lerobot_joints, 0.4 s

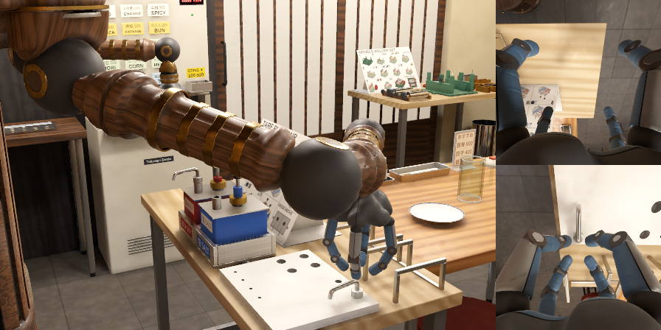R joints 57 76 -99 107 74 -85 6, 641 -280 76, 0 0 -100, 70 71 0, 41, tips 0 -30 179, 30 0 179, 0 30 179, -31 0 179. L joints 94 87 -93 115 86 -88 -24, 498 570 194, 1 -1 -100, -70 71 -1, 176, tips 0 98 179, 97 0 179, 0 -98 179, -98 0 179. Torso joints 322. Base. Camera -26 -1191 639, 39 87 -29, 91 -42 -2
{"right_j1.pos": 56.7, "right_j2.pos": 75.9, "right_j3.pos": -99.1, "right_j4.pos": 106.5, "right_j5.pos": 74.0, "right_j6.pos": -85.2, "right_j7.pos": 6.0, "right_grip.pos": 21, "right_thumb_x.pos": 0.0, "right_thumb_y.pos": -30.4, "right_thumb_z.pos": 178.7, "right_index_x.pos": 30.3, "right_index_y.pos": -0.1, "right_index_z.pos": 179.0, "right_middle_x.pos": -0.2, "right_middle_y.pos": 30.4, "right_middle_z.pos": 178.7, "right_ring_x.pos": -30.8, "right_ring_y.pos": 0.2, "right_ring_z.pos": 179.0, "left_j1.pos": 93.5, "left_j2.pos": 86.9, "left_j3.pos": -93.2, "left_j4.pos": 115.3, "left_j5.pos": 86.3, "left_j6.pos": -87.6, "left_j7.pos": -23.7, "left_grip.pos": 90, "left_thumb_x.pos": 0.0, "left_thumb_y.pos": 98.0, "left_thumb_z.pos": 179.0, "left_index_x.pos": 97.5, "left_index_y.pos": -0.2, "left_index_z.pos": 178.8, "left_middle_x.pos": 0.0, "left_middle_y.pos": -97.5, "left_middle_z.pos": 179.0, "left_ring_x.pos": -97.9, "left_ring_y.pos": 0.0, "left_ring_z.pos": 178.7, "t1.pos": 322.4, "forward.pos": 0.0, "left.pos": 0.0, "turn_left.pos": 0.0}

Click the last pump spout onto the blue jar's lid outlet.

{"right_j1.pos": 56.6, "right_j2.pos": 72.4, "right_j3.pos": -102.1, "right_j4.pos": 104.2, "right_j5.pos": 69.6, "right_j6.pos": -82.8, "right_j7.pos": 6.0, "right_grip.pos": 21, "right_thumb_x.pos": 0.0, "right_thumb_y.pos": -31.0, "right_thumb_z.pos": 179.3, "right_index_x.pos": 30.6, "right_index_y.pos": -0.1, "right_index_z.pos": 179.1, "right_middle_x.pos": -0.2, "right_middle_y.pos": 30.6, "right_middle_z.pos": 178.6, "right_ring_x.pos": -31.1, "right_ring_y.pos": 0.2, "right_ring_z.pos": 179.2, "left_j1.pos": 93.5, "left_j2.pos": 86.9, "left_j3.pos": -93.2, "left_j4.pos": 115.3, "left_j5.pos": 86.3, "left_j6.pos": -87.6, "left_j7.pos": -23.7, "left_grip.pos": 90, "left_thumb_x.pos": 0.0, "left_thumb_y.pos": 98.3, "left_thumb_z.pos": 179.2, "left_index_x.pos": 97.5, "left_index_y.pos": -0.1, "left_index_z.pos": 178.8, "left_middle_x.pos": 0.8, "left_middle_y.pos": -98.4, "left_middle_z.pos": 179.4, "left_ring_x.pos": -98.1, "left_ring_y.pos": 0.7, "left_ring_z.pos": 178.6, "t1.pos": 322.4, "forward.pos": 0.0, "left.pos": 0.0, "turn_left.pos": 0.0}
